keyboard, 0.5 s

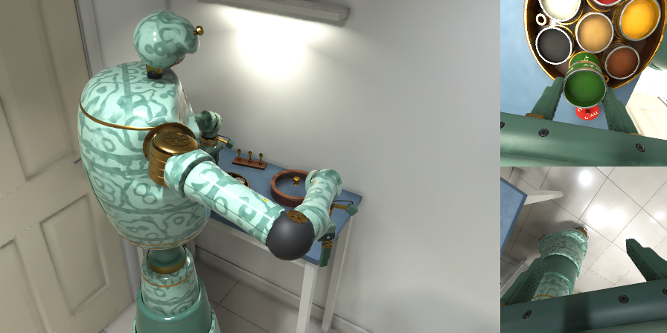R 198 827 857, 0 100 0, 28 0 -96, 110. L -132 949 1411, 0 100 1, -54 1 -84, 53. Base. Camera 1051, 1 55 83, 100 -3 0

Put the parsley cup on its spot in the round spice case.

L> a2 f25 w1 x8
